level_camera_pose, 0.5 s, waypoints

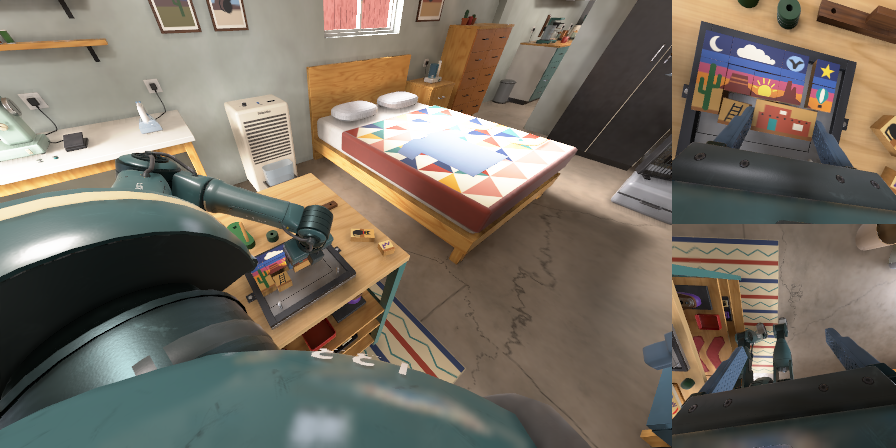R 375 252 33, 0 100 0, 77 0 -64, 110. L -88 498 385, -23 92 32, 82 0 58, 79. Base. Head 39 44. Camera 571, 0 69 72, 100 0 0
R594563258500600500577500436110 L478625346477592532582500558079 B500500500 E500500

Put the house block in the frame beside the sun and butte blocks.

L477633346477592532581500559069
